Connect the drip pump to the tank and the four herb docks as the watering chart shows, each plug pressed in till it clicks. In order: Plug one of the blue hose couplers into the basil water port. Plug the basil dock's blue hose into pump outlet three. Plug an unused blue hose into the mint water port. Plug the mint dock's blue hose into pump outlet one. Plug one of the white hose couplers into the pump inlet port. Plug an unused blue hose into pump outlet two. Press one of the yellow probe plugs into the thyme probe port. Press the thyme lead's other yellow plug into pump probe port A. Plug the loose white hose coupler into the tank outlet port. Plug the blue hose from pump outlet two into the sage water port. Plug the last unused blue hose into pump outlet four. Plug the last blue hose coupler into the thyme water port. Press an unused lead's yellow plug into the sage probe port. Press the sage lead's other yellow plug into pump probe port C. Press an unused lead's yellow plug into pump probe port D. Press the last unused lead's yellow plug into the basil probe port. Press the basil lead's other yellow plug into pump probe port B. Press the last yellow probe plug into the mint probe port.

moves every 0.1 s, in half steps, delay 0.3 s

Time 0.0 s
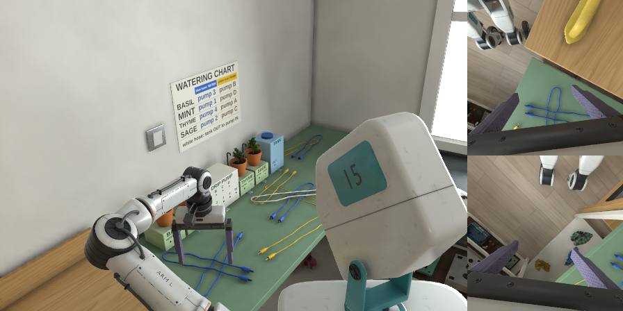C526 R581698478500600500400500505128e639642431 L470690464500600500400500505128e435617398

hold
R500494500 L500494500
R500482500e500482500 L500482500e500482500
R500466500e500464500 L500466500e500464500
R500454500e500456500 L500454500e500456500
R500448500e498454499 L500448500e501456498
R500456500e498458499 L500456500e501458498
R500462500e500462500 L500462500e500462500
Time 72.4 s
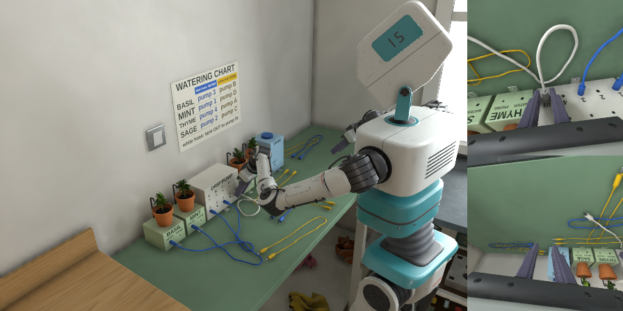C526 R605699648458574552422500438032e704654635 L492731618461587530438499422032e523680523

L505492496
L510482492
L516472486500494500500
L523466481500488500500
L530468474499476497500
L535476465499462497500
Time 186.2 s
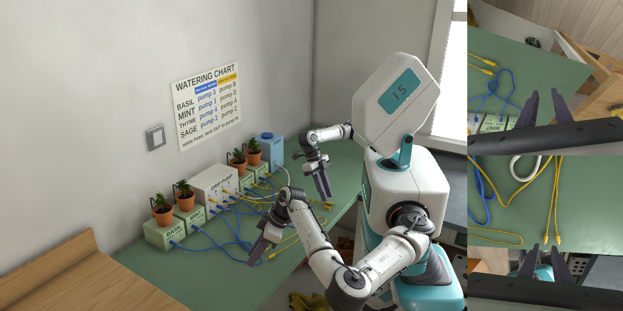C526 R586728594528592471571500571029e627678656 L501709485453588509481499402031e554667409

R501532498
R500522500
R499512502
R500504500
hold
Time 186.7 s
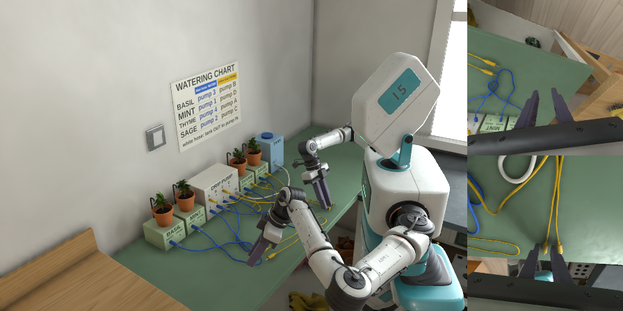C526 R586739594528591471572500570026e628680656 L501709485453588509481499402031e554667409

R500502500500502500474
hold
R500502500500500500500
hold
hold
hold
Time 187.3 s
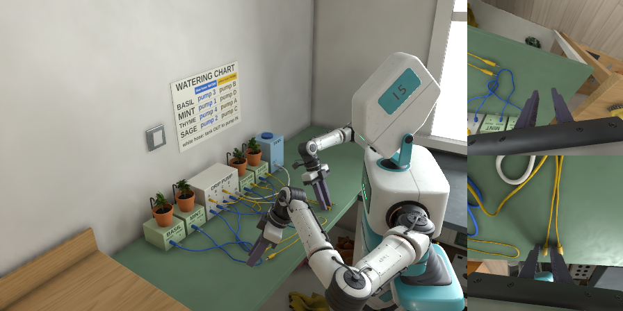C526 R586739594528591471572500569026e629680656 L501709485453588509481499402031e554667409

hold
hold
hold
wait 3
R500492500
R497482501500504500500
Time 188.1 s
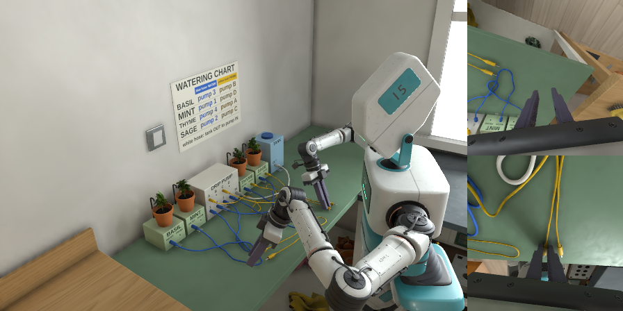C526 R585739594528592471572500570011e628680656 L501709485453588509481499402031e554667409

R488470500500512500500
R476462501500524500500e499484502
R458462503500540500500
R446464504500554500500
R439470504500562500500
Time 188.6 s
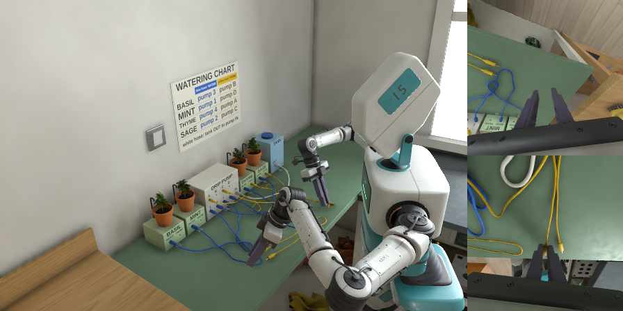C526 R583733594525592469579500562011e628678657 L501709485453588509481499402031e554668409

R432474503500566500500
R429476505499568502500
R429478505499570502500
R431476505500570500500
R431476505500570500500
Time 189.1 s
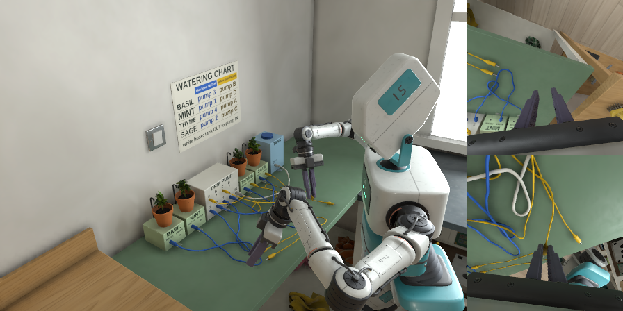C526 R567725595506592460599499514011e629677657 L501709485453588509481499402031e554668409

R430478506502570501500
R430478506502568501500
R430480506500568500500
R428484507500570500500e453496492
R428490507500570500500
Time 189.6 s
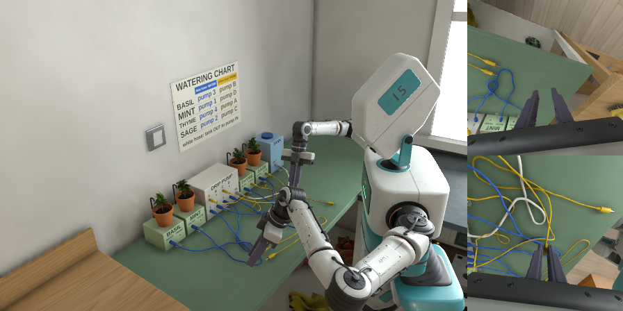C526 R546718597477592467582500443011e623677656 L501709485453588509481499402031e554668409

R429492505499570502500
R428494507501570503500
R428494507502570501500
R428496507500570500500
R428496507500570500500
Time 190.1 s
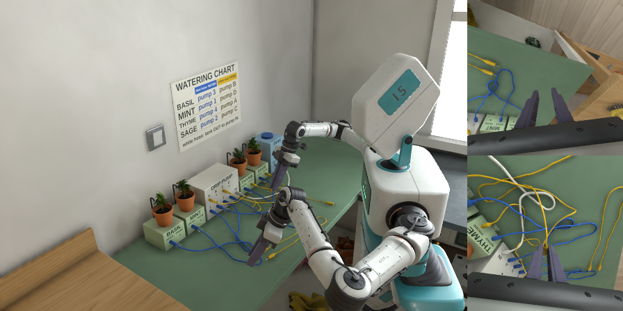C526 R525715599462592488529500404011e606676652 L501709485453588508481499402031e554668409

R430496506500570500500
R430496506502568501500
R433500510502560501500
R437502515501550503500e445484448
R446508519501536503500
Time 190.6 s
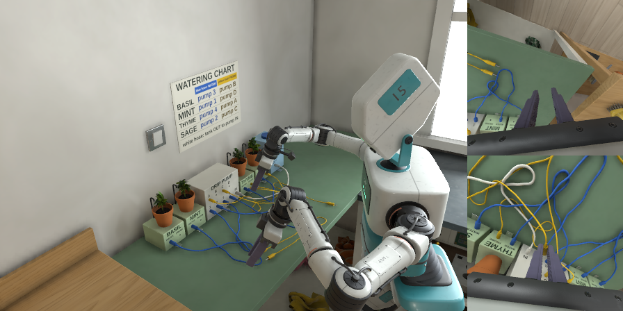C526 R505714600464592515463500407011e583675638 L501709485453588508481499402031e554668409

R457512520501520503500
R471514517499508502500
R483508513
R493504507
hold
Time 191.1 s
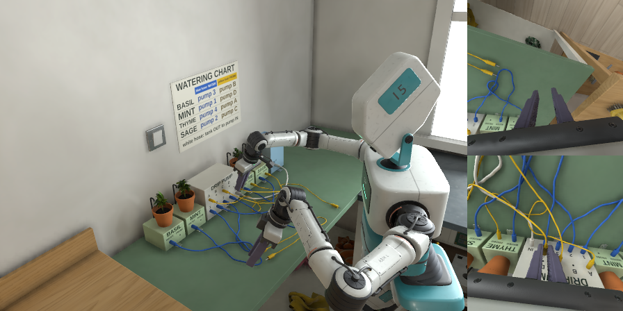C526 R492716605469592525437500422011e573673628 L501709485453588509481499402031e554667409

hold
hold
R495498504
R489498507
R485500509
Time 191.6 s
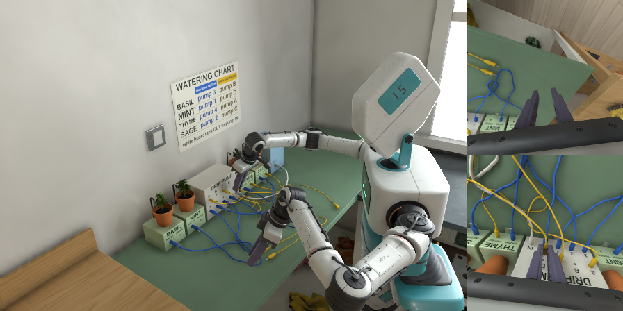C526 R491717606469592525437500422011e574673628 L501709485453588509481499402031e554667409

R485500512502502501500
R485498512
R485498512
R481498516
R481496516
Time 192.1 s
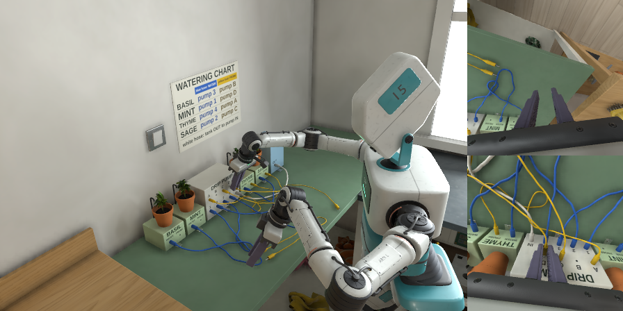C526 R488717608470592526437501423011e572673626 L501709485453588509481499402031e554667409

R478496517
R481498516
R481498516503500507500
R483498516
R493498507
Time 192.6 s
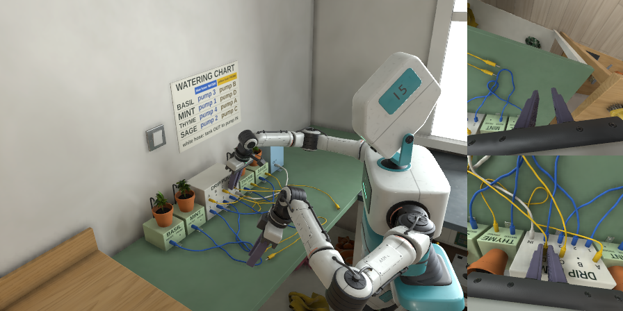C526 R486717610472593525437501422011e571672624 L502709485453588509481499402031e554667409

R502498501
R503498499
hold
hold
R503498499500500500517
